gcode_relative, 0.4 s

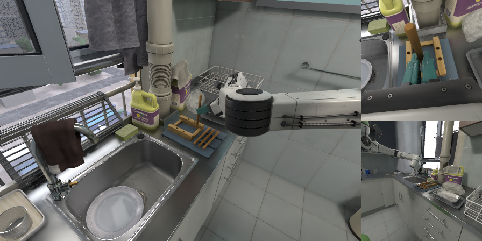R 891 -142 330, 81 -6 -59, -7 -100 1, 11. Base. Camera 617 566 780, 39 -73 -57, -86 -50 6

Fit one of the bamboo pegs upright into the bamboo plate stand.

G91 G1 X8.4 Y-1.1 Z-4.1 A0.1 B-0.3 C-0.1 S0.0
